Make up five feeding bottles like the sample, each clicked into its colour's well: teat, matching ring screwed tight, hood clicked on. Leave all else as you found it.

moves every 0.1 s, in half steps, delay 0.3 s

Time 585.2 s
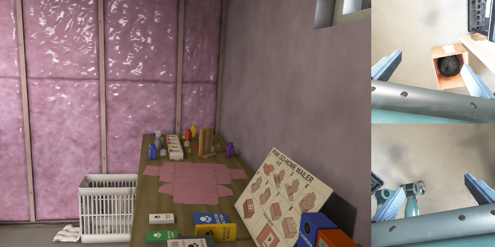C512 R292618358500600501595500470110e287558283 L183596409500600500405500531110e113553382

hold
R500496500 L500496500
R500486500e500486500 L500486500e500486500
R500470500e500470500 L500472500e500470500
R500458500e500460500 L500458500e500460500
R500450500e500456500 L500450500e501456499
R500450500e497454500 L500448500e501454499
R500456500e500456500 L500456500e501458499
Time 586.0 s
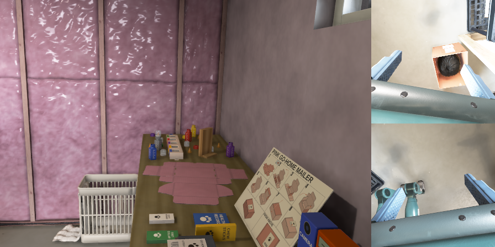C512 R292613358500600501595500470110e287554283 L183591409500600500405500531110e113550381

R500460500e500460500 L500462500e500460500
R500462500e500462500 L500462500e500460500
R500462500e500462500 L500460500e500462500
R500464500e500462500 L500462500e499462501
R500460500e500460500 L500462500e500460500
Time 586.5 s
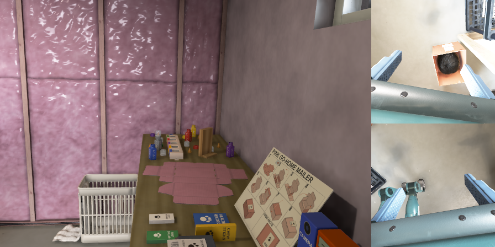C512 R292600358500600501595500470110e287542283 L183578409500600500405500531110e114538381

R500462500e500460500 L500462500e500460500
R500462500e500460500 L500462500e500462500
R500468500e501464501 L500466500e499464501
R500478500e503470500 L500478500e497470503
L500492500
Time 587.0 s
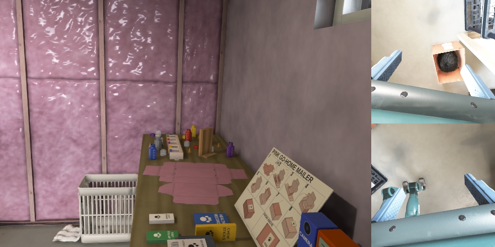C512 R292589358500600501595500470110e287531283 L183567409500600500405500531110e114527381

hold
hold
hold
hold
hold
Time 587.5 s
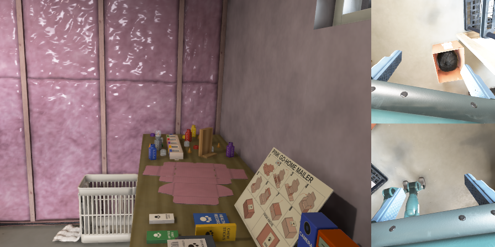C512 R292586358500600501595500470110e287525283 L183563409500600500405500531110e113521382

B503499499
B508498498
B514498498
B519497497
B524495495
B529494494
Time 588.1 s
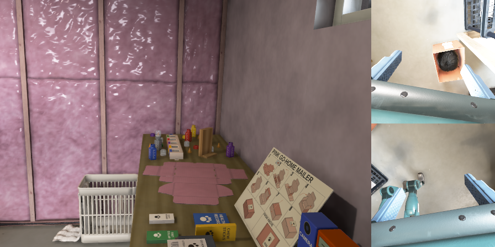C512 R293585359501600501595500469110e288525284 L184563409500600500405500531110e115521383

B534493493
B539492493
B543491492
B547491491
B551490490
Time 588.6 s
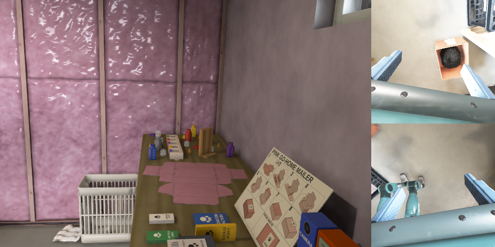C512 R302586369501600501595500467110e295525294 L193563422500600500406500533110e123521397

B554489489
B557488489
B561487488
B564487488
B565487487
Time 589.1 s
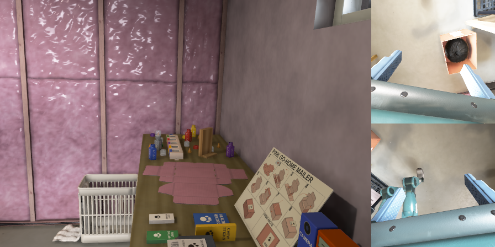C512 R318585388501600501593500464110e309525313 L212563445500600500407500537110e141521422

B567486487
B569485486
B570485486
B570486486
B571486487
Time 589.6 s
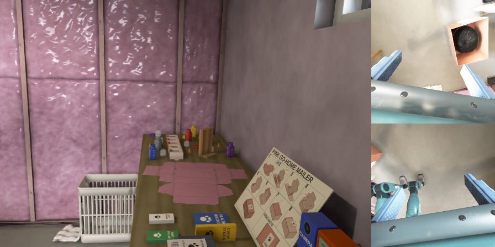C512 R341585412501600501591500460110e328525338 L238563474500600500409500541110e166521454

B571485487
B570485486
B569486486
B567486487
B566486487
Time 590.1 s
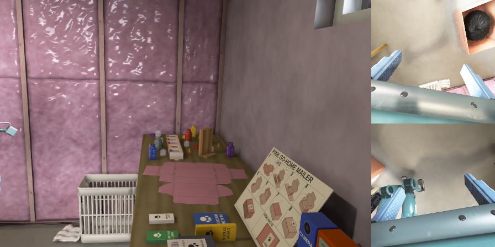C512 R368585437501600501589500455110e351525363 L268563504500600500411500546110e196521488

B564487487
B562487488
B559488489
B555489489
B551490490
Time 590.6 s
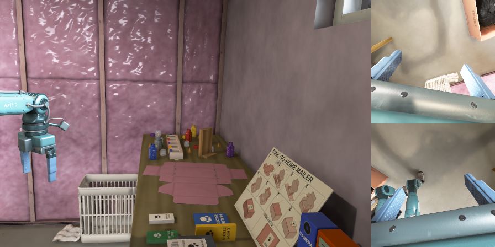C512 R395586459501600501587500450110e374525386 L299563531500600500414500550110e225521520

B548490491
B544491491
B540492492
B535493493
B531494494
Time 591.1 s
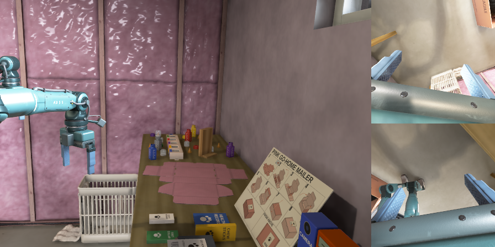C512 R417586476501600501585500447110e394525404 L324563552500600500416500554110e250521543

B526495495
B520496496
B515497497
B510498498
B505499499
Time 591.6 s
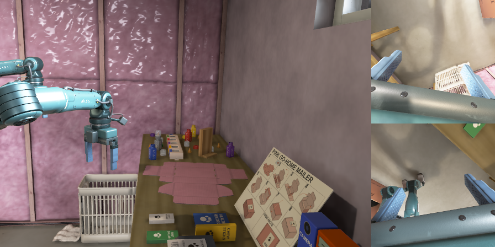C512 R432586486501600501583500444110e406525415 L340563565500600500417500556110e266521558

B503500500
B505502499
B510505497
B516507496
B521509495
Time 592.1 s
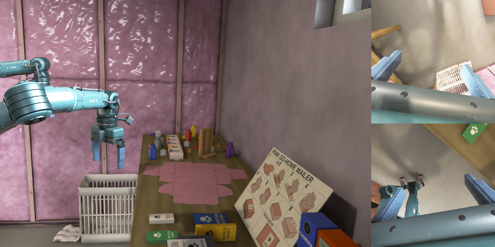C512 R436586489501600501583500444110e410525418 L345563568500600500418500557110e271521562

B525510494
B530512493
B534514492
B538516491
B542518490
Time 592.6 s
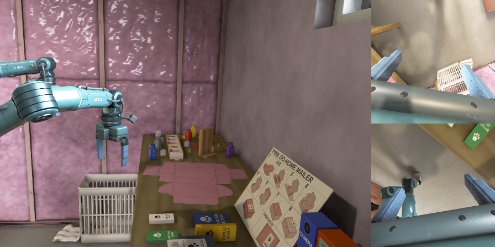C512 R438586496501600501582500443110e411525426 L348563577500600500419500558110e274521572

B546519489
B549521488
B553522487
B556523487
B558524486
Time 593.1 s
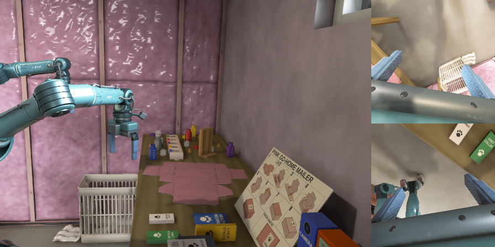C512 R444585514501600501580500440110e415525445 L358563598500600500421500561110e284521596

B560525485
B562526485
B564526485
B565527485
B566527484
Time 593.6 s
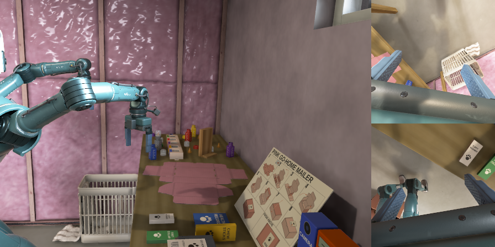C512 R454586539501600501576500435110e421525472 L372563628500600500424500565110e298521629

B567527484
B567527484
B567528484
B566528484
B565527484
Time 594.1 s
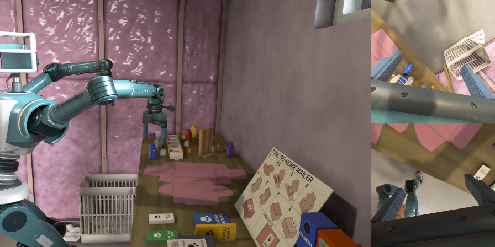C512 R468585568501600501572500431110e431525502 L391563661500600500428500570110e318521667

B564526485
B562525485
B560525485
B557524486
B555523487
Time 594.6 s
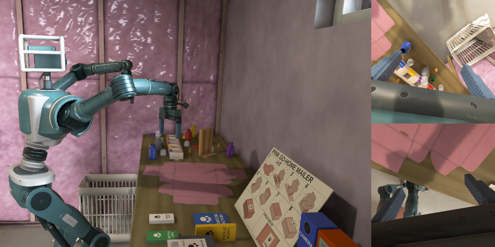C512 R483586595501600500568500427110e442525532 L413563693500600500433500574110e339521704

B552521488
B549520488
B545519489
B541517490
B537516491
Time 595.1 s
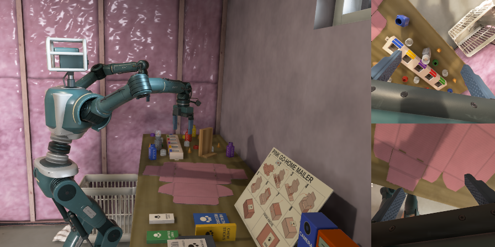C512 R498586618501600500564500423110e453525557 L433563720500600500437500577110e360521734

B533514492
B529512493
B524510494
B519508495
B515506497
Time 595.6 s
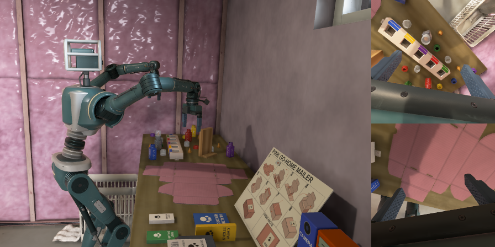C512 R509586634501600500561500421110e462525575 L447563738500600500440500580110e375521755

B510504498
B505502499
hold
hold
hold
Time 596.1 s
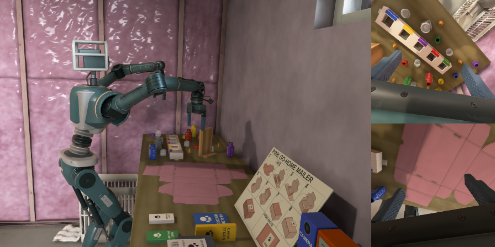C512 R514586641501600500560500420110e466525583 L454563746500600500441500581110e382521764

hold
L499520480499500501460
L498542455496502504460
L497564432495502506460
L496578418495502509460
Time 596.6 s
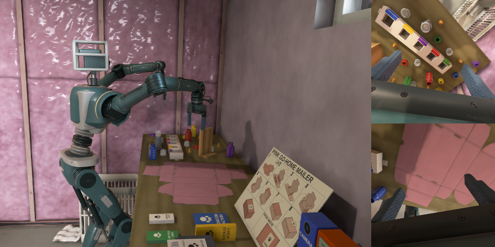C512 R514586641501600500560500420110e466525583 L454563746500600500441500581110e382521764

L495584410493502510467
L494586408492502509500e540526480
L494586408493502507500
L495586410493504507500
L495586410492504509500
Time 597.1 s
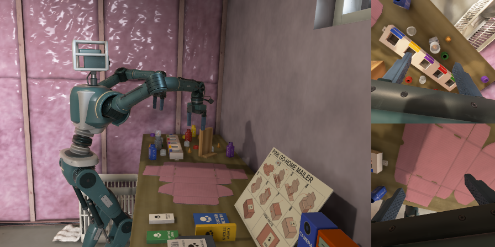C512 R514586641501600500560500420110e466525583 L453581727493600495442500582072e389527763

L495584410493502510500
L496584412493502510500
L494580417493502507500e543542453
L495562434495502506500
L499542453
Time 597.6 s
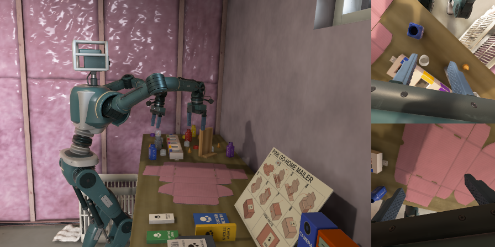C512 R514586641501600500560500420110e466525583 L451605701484598489445500583057e402537754

L499524475499500501500
hold
hold
hold
L499506501497512500500
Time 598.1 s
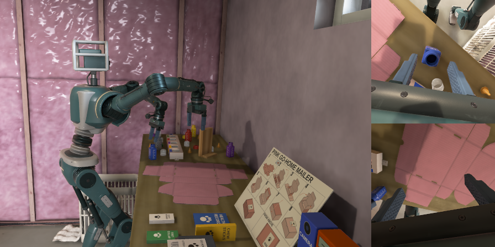C512 R514586641501600500560500420110e466525583 L450620685478597486446500584057e410546744

L499518501497520500500
L499536501500514500500
L500552500
L500558500
L500554500
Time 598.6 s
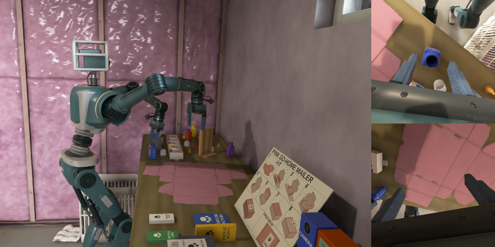C512 R514586641501600500560500420110e466525583 L450622685477596486452501588057e411548744

L500540500
L500524500
hold
L500502500
L500500500500500500474
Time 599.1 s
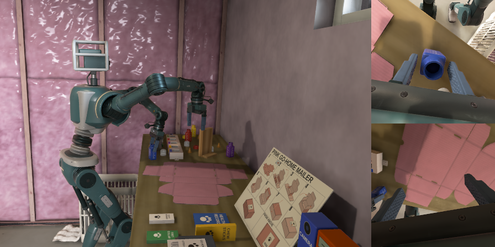C512 R514586641501600500560500420110e466525583 L449635685477596487454501589057e412556742

hold
hold
hold
hold
hold
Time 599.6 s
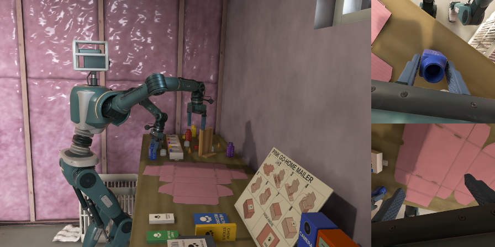C512 R514586641501600500560500420110e466525583 L449637685477596487454501589042e413557742

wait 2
L504478501500496500500
L512456505500490500500
L532446515500470500500
L553444521500448500500e495474506
L569458528500434500500e496482502
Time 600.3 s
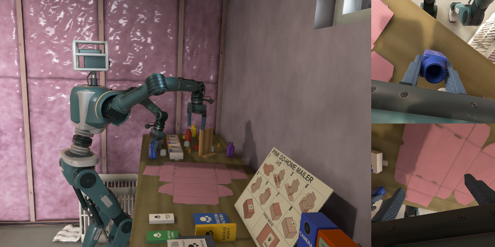C512 R514586641501600500560500420110e466525583 L450634685477596487452501588039e412556743

L575474530500426500500e501494496
L578484533500424500500e502498491
L577486534499426499500e507502490
L574490532499430499500e505502486
L568496529500436500500e509508478
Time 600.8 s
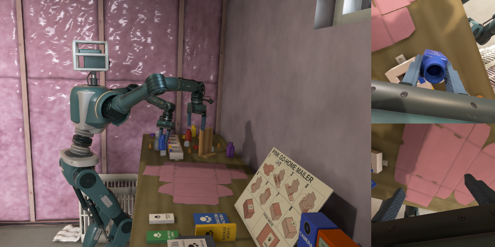C512 R514586641501600500560500420110e466525583 L467622692487596477412500548039e412551743

L552506523501452499500
L532516515501470499500
L515514508500484500500
hold
hold
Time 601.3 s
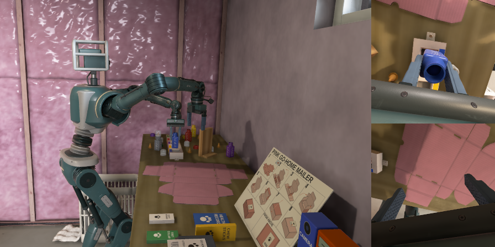C512 R514586641501600500560500420110e466525583 L485622700502596473400500493039e414553738

hold
L500510500
L500520500503502500500
L499522499
L500520500500500500500
L500526500
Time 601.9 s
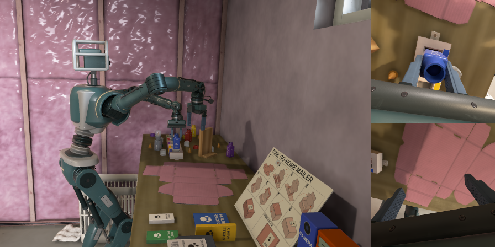C512 R514586641501600500560500420110e466525583 L486624700503596473401500488039e414555738

L500532500
L500532500
L500528500
L499522501
L499518501
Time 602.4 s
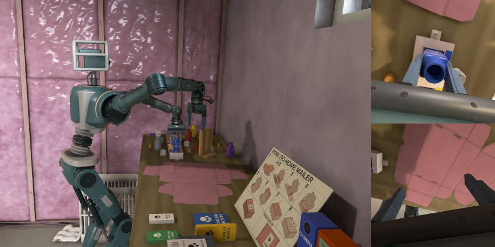C512 R514586641501600500560500420110e466525583 L486631700503596474401500489039e415559737

L496522502501500501500
L496526502
L496528502
hold
hold
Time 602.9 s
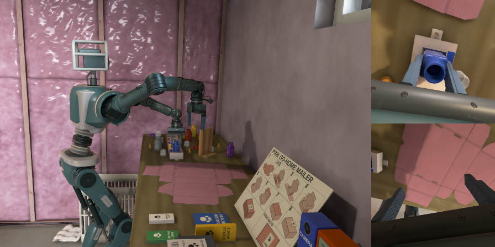C512 R514585641501600500560500420110e466525583 L486635700503596474401500489039e415562736

L496530502
L496532502
L494534503
L494538503
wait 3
L496518502
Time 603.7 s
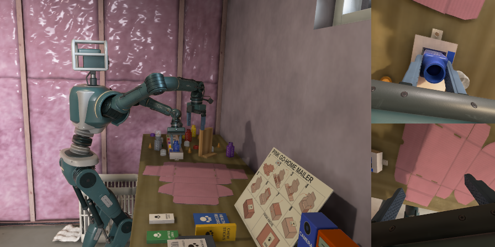C512 R513585641501600500560500420110e466525583 L486635700504596473401501489039e415562737

L500504500500500500518
L500500500
hold
hold
hold
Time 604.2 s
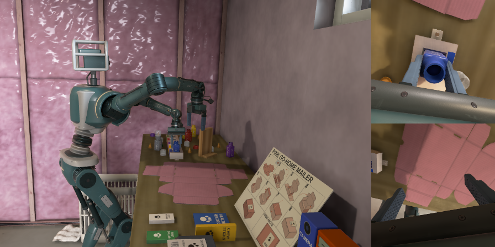C512 R514586641501600500560500420110e466525583 L486635700504596473401501489040e415562737

hold
L500474500
L500442500500500500480
L500414500
L496398504500496500500
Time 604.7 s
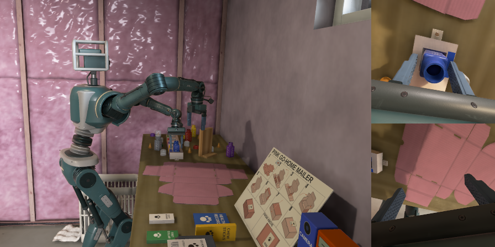C512 R514585641501600500560500420110e466525583 L486635700503596473401500489057e415561737

L476406521500476500500e470418543
L451426545500452500500
L431454564499432501500
L420478573497422500500
L417488576497418500500
